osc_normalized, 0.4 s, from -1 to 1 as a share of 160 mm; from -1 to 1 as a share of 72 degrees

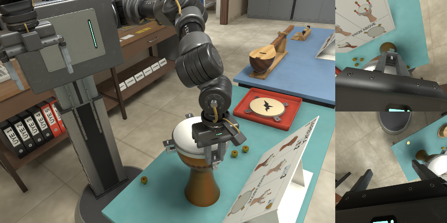R 360 -143 545, 0 0 -100, 0 100 0, 110. L 663 146 284, 0 0 -100, -39 -92 0, 26. Base. Camera 989 -205 780, -69 45 -57, 60 79 -10

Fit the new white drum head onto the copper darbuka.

[0.000, 0.000, 0.000, 0.000, 0.000, 0.000, -1.00, 0.001, -0.002, -0.004, 0.002, -0.006, 0.000, 0.20, 0.000, 0.000, 0.000]
